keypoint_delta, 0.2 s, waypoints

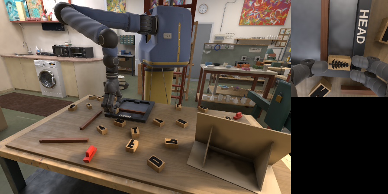R -161 346 693, 1 100 1, -24 1 -97, 43, tips 0 -33 159, 15 32 160, -15 32 160. Base. Camera 1266, 1 36 93, 100 -3 0

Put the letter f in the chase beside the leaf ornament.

R506488489500499505497499496t500500500i500501500m500501500 B500500500
